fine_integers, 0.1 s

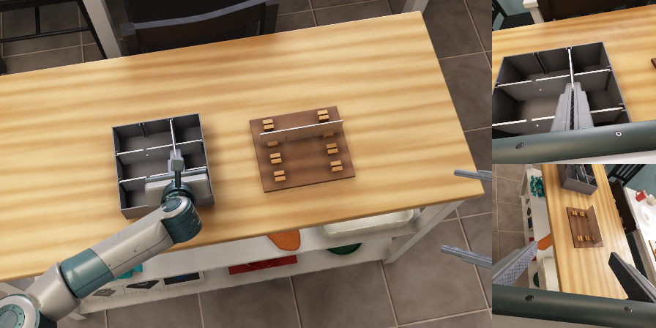R 466 -252 1131, 49 56 -67, 87 -26 42, 128. L 730 260 906, 77 4 -63, 6 -100 0, 2. Base. Camera 222 156 2109, 36 -4 -93, -12 -99 0
46619,-25177,113107,-20802,-18451,-12204,12800,72975,25990,90557,-28172,-792,-13331,181,0,0,0

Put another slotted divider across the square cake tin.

46644,-25176,113099,-20806,-18465,-12205,12800,72972,25967,90362,-28121,-802,-13456,2381,-17,-1,1
